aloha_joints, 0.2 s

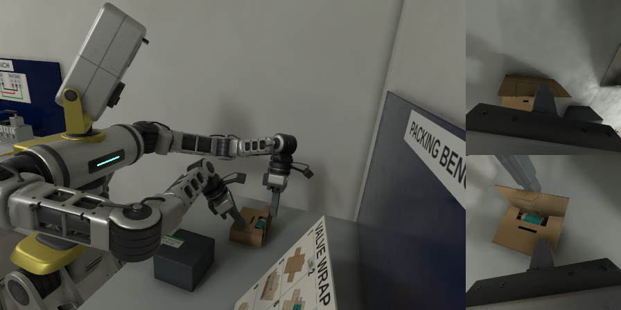R joints 83 -6 -90 92 -131 77 71, 423 183 920, 51 31 -80, 52 -85 0, 0. L joints 71 44 -55 84 -93 100 39, 509 231 952, 2 -27 -96, 5 -96 27, 0. Torso joints 367. Base. Camera 637 -495 1382, -33 88 -33, 93 37 5
[1.244, 0.776, -0.955, 1.468, -1.629, 1.745, 0.680, 0.00, 1.449, -0.112, -1.574, 1.610, -2.289, 1.348, 1.237, 0.00, 0.367, 0.000, 0.000, 0.000]

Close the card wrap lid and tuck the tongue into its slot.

[1.212, 0.819, -0.945, 1.552, -1.610, 1.736, 0.719, 0.00, 1.441, -0.115, -1.582, 1.599, -2.286, 1.344, 1.234, 0.00, 0.367, 0.000, 0.000, 0.000]
